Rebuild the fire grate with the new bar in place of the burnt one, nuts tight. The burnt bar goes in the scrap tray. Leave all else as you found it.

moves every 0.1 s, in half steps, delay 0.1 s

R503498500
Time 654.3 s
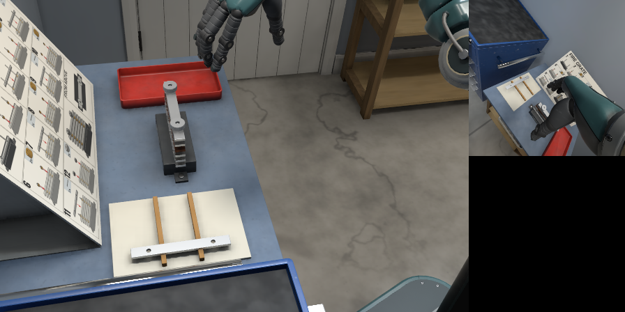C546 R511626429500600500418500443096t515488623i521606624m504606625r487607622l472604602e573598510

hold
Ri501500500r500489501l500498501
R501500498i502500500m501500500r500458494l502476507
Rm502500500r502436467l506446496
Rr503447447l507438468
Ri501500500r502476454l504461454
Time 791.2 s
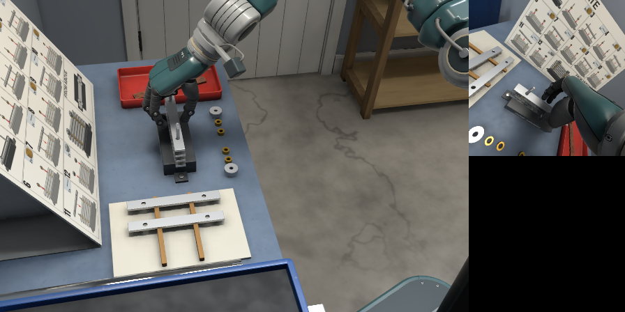C546 R480679448499600501403499475027t515526624i523567625m506567625r490541559l478541554e562616512

Rr500500504l500500503
Rl500500502
Rr500500502
Ri501500500r500500502
Rl501500501
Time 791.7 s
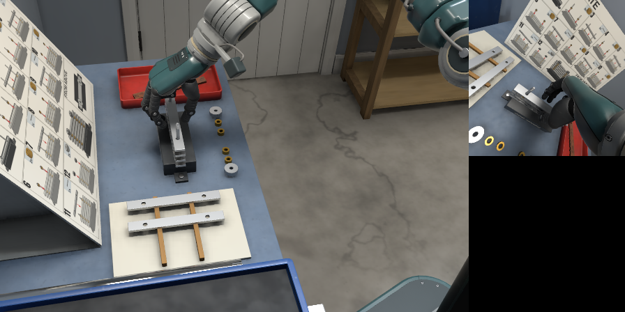C546 R480679448499600501403499475027t515526624i523568625m506568625r490540565l478540558e562616512

R504490498
R504476498
R503464500l500499501
R503458500
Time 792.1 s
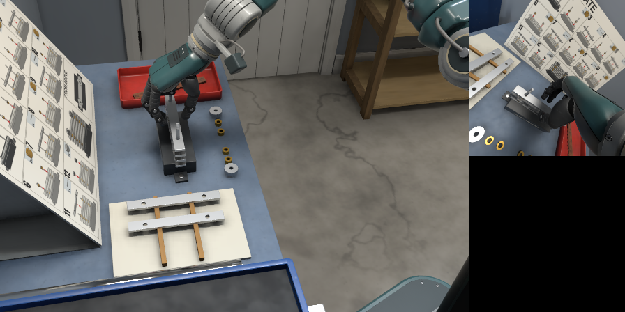C546 R480675448499600501403499475027t515526624i524568625m506568625r490540566l479540559e563615512

R501456498
R501454498
R510462503
R523472510
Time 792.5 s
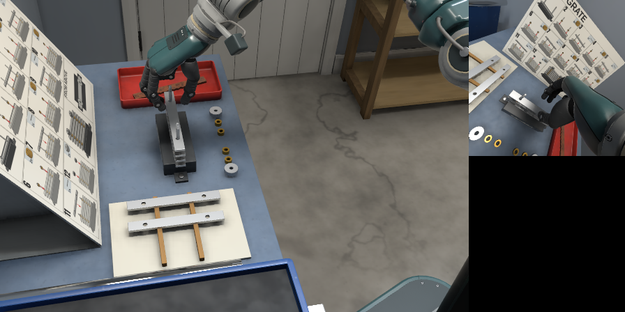C546 R481666448499600501403499475027t515526624i524568625m506568625r490540566l479539560e564614512

R531484516498500499500
R531492516
R523498513
hold
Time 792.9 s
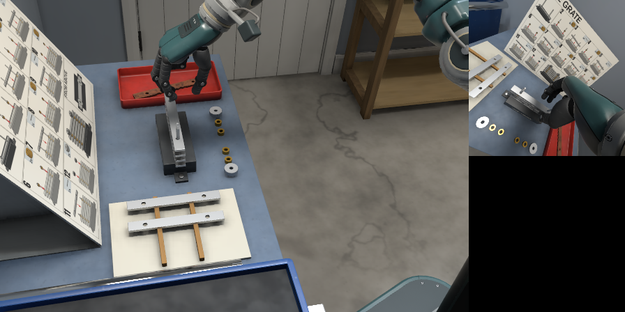C546 R486664451500600500403500475027t515526624i524568625m506568625r490540566l479539560e571608513

hold
hold
hold
hold
R502498497
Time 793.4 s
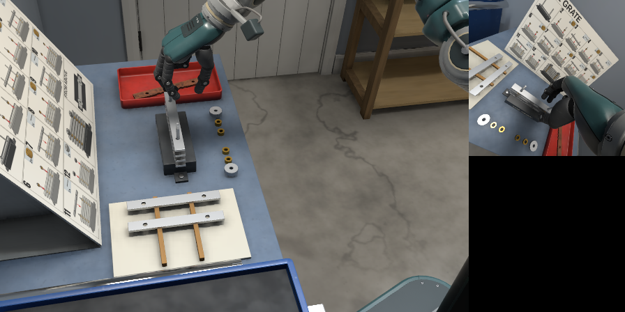C546 R486664451500600500403500475027t515526624i524568625m506568625r490540566l479539560e571608514

hold
hold
R501500498
hold
hold
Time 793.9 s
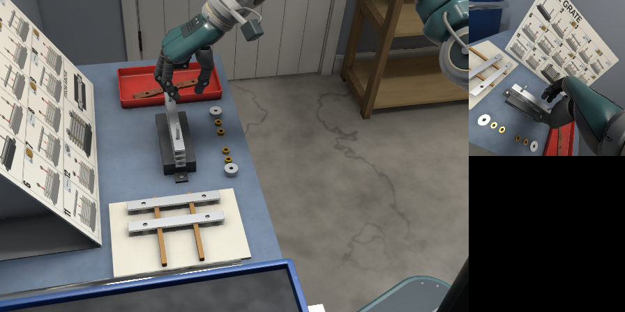C546 R486664451500600500403500475027t515526624i524568625m506568625r490540566l479539560e571608513

Rt500496501i499506502m500496498
Rt499485502i497518503m499484486
Rt500472501i496530501m499478470
Rt500467498i493531497m500481458
Rt501475496i494520495m501491464
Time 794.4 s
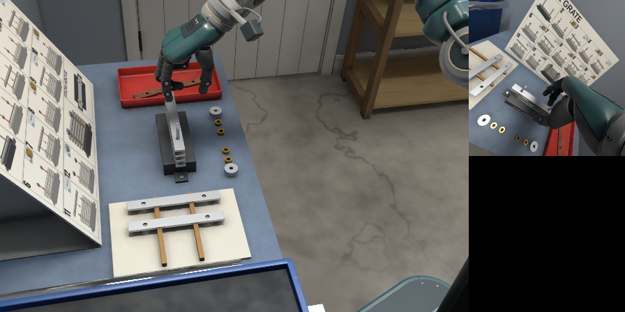C546 R486664451500600500403500475048t515506627i521591628m505548604r490540566l479539560e571608513

Ri495509497m501497482
Rm501499494
Rm500500497
Rm500501497
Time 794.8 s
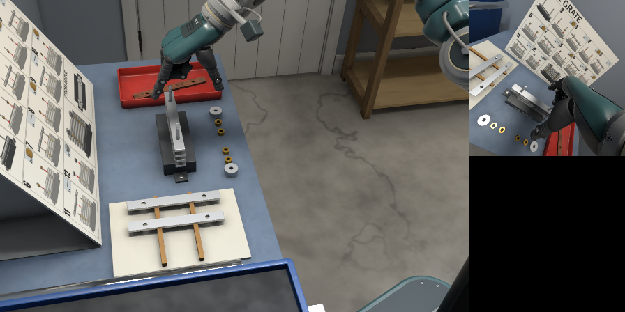C546 R486664451500600500403500475071t515488623i515604624m506543577r490540566l479539560e571608513

hold
R507498500
R512496504
R523494510500502500500t500512502i500495502
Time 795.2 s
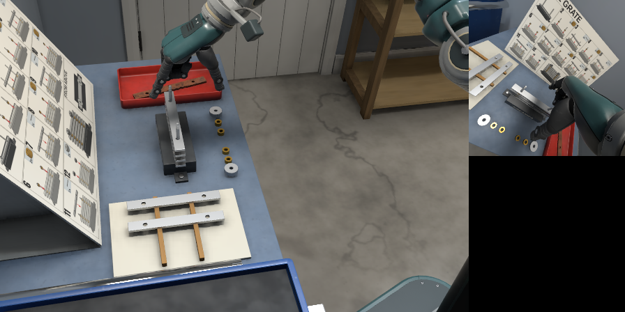C546 R487664451500600500403500475072t515487623i515605624m506544574r490540566l479539560e572608514

R535496514t500516501i500489501
R542500517498502499500t500517497i500489501
R546506519498504499500t500513492i500488497
R543516520t500513484i500488489
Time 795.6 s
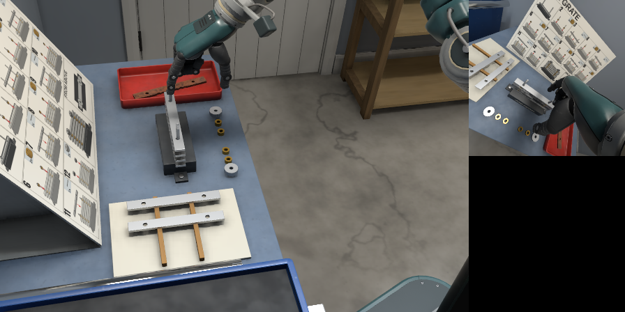C546 R494664454500600499403500477049t515505622i515594625m506544574r490540566l479539560e580603515

R540528517500502500500t501510486i501486483
R530540513500502500500t501511490i501489486
R521550508t501511496i501490492
R514554505t500506499i501490498
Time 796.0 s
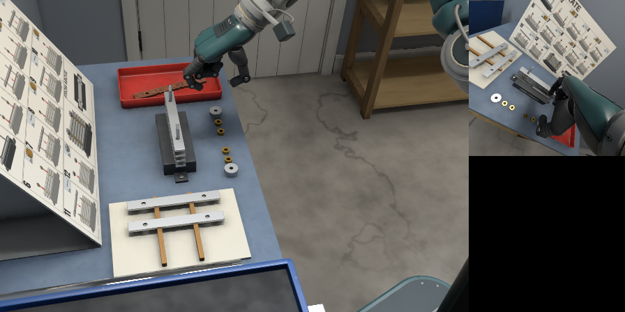C546 R501671458500600499402500479027t517518607i516577609m506544574r490540566l479539560e586601515

R509556502i501494499
R506552499i501495500
R503548500
R503544500t500501499
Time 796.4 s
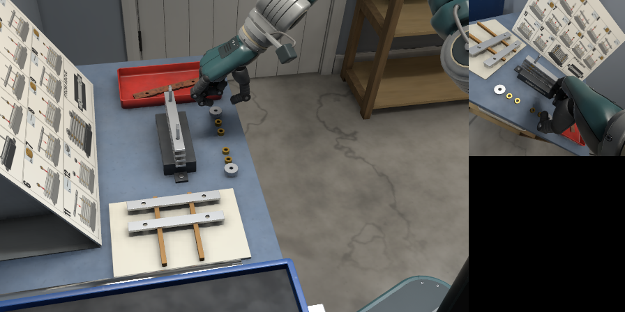C546 R502682459501600499402500479018t517523607i517569608m506544574r490540566l479539560e583603516

R501544498t500500499
R501540498t500503499i500496499m500500499r500500499l500500499
R501536498t501502500i499500500m500500499r499500500l501500500
R501528498t500503500i500497499r500500499l500500499
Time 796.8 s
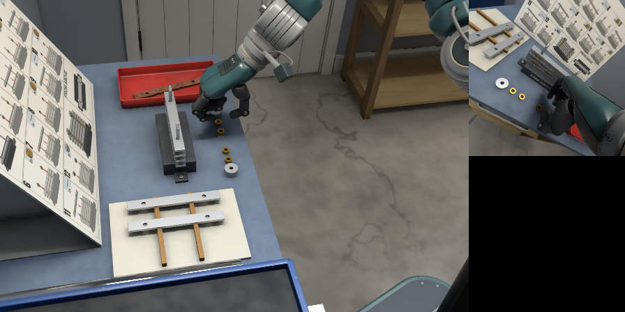C546 R502691459501600499402500479015t516524606i517566607m506544574r490540566l478539559e580607516

R501520498i500502500m500500501r500500501l500500501
R503512500t500501500
hold
hold
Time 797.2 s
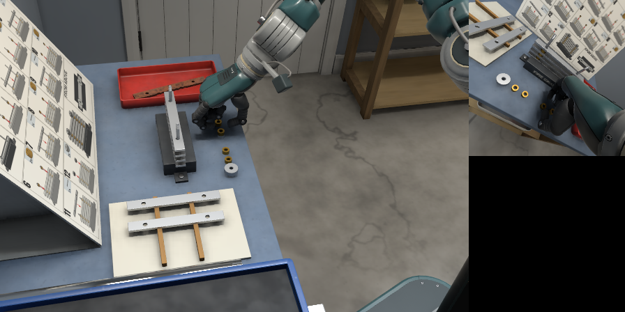C546 R502695459501600499402500479014t517527606i517567607m506544574r490540566l478539560e578608516

hold
R500508500
R500516500
R501518498
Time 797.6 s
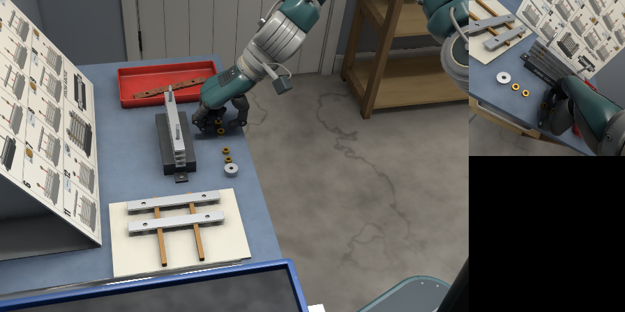C546 R502697459501600499402500479014t517527606i517568607m506544574r490540567l478539560e578609516

R501514498
hold
hold
hold
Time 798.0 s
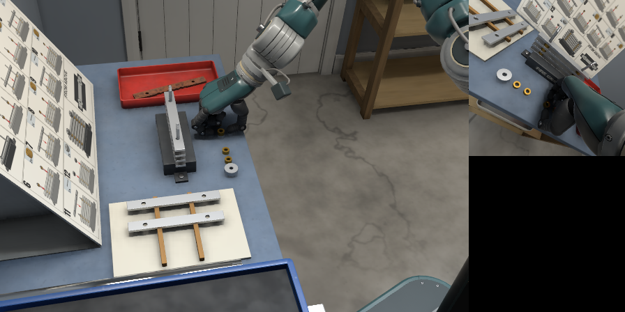C546 R502699459501600499402500479014t517527606i517568607m506544574r490540567l478539560e577610516

Rt500505500i500495500
hold
hold
R501500498i501495500
Ri501495500
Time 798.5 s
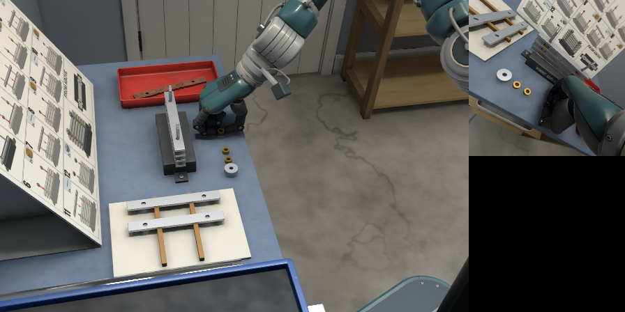C546 R502699459501600499402500479006t517532606i518563608m506544574r490540567l478539560e577610516

Rt501501500i501495500
Rt500503500i500495500
Ri500495500
Rt500499500i500499500
Rt501502499i501497498m500500498r500500498l501500499
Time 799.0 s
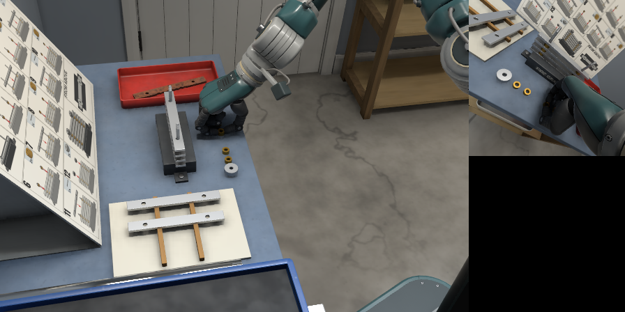C546 R502699459500600499402500479003t517533607i518557609m506543574r490540567l478539560e577610516

Rt501505497i501495496m500500497r500500497l501500497
Rt501507497i501494496m500500497
Rt500507497i501493496m500500497r500500497l501500497
Rm500500497r500500497l501500497
